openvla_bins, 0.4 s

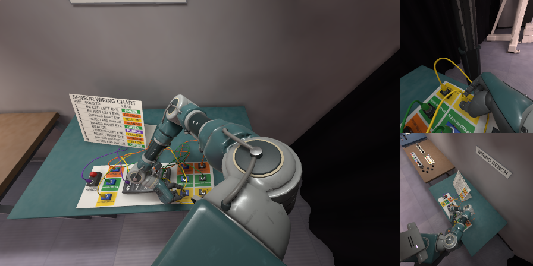R -81 278 642, 67 20 72, 32 79 -52, 2, tips 14 35 124, 16 59 125, 6 45 62, -10 43 56, -22 42 51. Base. Head -53 55. Camera 751, 0 -57 -82

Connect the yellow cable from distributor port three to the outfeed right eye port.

128 130 131 128 128 128 1 129 129 128 128 127 128 128 128 128 128 128 128 128 128 128 128 128 128 128 128
